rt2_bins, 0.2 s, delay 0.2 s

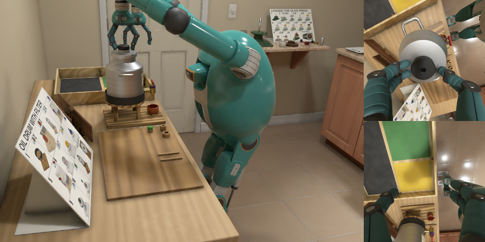R 363 -360 274, 0 -1 -100, -100 6 0, 108, tips 0 -63 145, 12 62 147, -12 62 146. L 480 -2 336, -1 1 -100, -90 44 1, 56, tips 0 37 146, 12 -36 147, -12 -36 147. Base. Camera 674 1483 683, -27 -87 -42, -96 28 4

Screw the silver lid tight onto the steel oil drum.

0 128 128 128 128 128 128 36 128 128 128 128 128 128 128 128 128 128 127 128 129 127 210 142 128 128 128 128 128 128 128 128 128 128 128 128
